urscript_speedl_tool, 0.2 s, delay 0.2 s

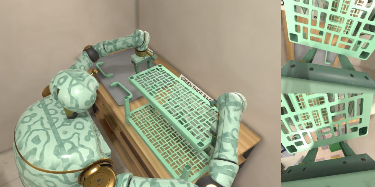R 318 717 501, 10 99 3, 82 -10 56, 70. L 10 716 959, 7 100 7, -83 10 -55, 70. Base. Camera 1825, -1 68 73, 100 1 0

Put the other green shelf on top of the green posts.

speedl(in_tool([-0.016, -0.044, 0.033, 0.00, 0.00, 0.00]), a=5) # right
rq_move(92) # right
speedl(in_tool([-0.002, 0.042, 0.036, 0.00, 0.00, 0.00]), a=5) # left
rq_move(93) # left
set_base([0.000, 0.000, 0.00])
